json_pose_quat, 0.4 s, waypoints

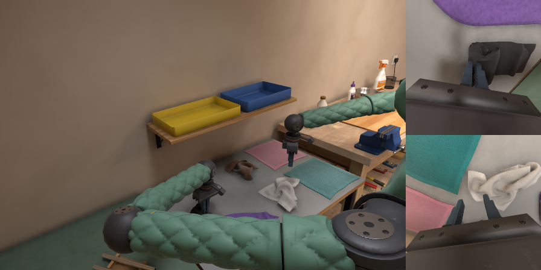R 659 -301 133, 0 0 -100, -64 77 0, 44. L 748 172 25, -1 11 -99, -10 99 11, 7. Camera -49 678 856, 75 -50 -43, -57 -82 -6
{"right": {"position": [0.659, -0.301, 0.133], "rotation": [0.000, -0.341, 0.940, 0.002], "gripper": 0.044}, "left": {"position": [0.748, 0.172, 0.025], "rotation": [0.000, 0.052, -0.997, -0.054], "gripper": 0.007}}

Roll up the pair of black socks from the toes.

{"right": {"position": [0.660, -0.300, 0.133], "rotation": [0.000, -0.341, 0.940, 0.001]}, "left": {"position": [0.745, 0.181, 0.032], "rotation": [-0.002, 0.074, -0.997, 0.013], "gripper": 0.005}}
